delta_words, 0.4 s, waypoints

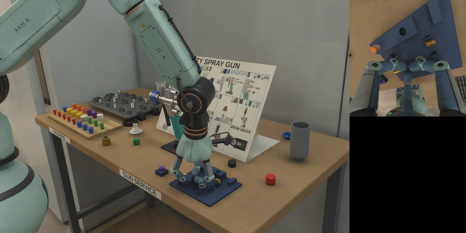R 19 472 763, -6 98 17, -29 15 -94, 8, tips 0 -12 132, 10 6 132, -11 6 132. Base. Camera 1268, -2 35 94, 100 7 0

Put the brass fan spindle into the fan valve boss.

R right 0 close 8t500504498i495497497m505497497 B500500500
